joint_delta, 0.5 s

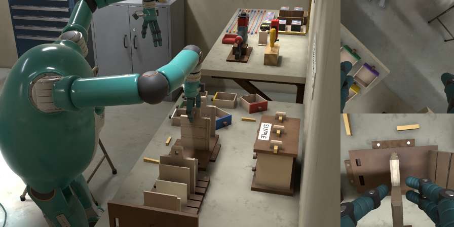R joints 101 46 -76 92 98 -87 -2, 483 -67 150, 2 4 -100, 35 94 4, 24, tips 0 -21 145, 12 20 147, -12 20 147. L joints 109 108 -81 103 111 -103 -46, 352 465 284, 0 0 -100, -41 91 0, 126, tips 0 75 145, 12 -74 147, -12 -74 147. Torso joints 478. Base. Camera 312 -1540 885, 5 90 -44, 100 -7 -2

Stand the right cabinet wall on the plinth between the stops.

R539558543520551432485501t500500500i500500500m500500500 L500500500501500500501500 B500500500
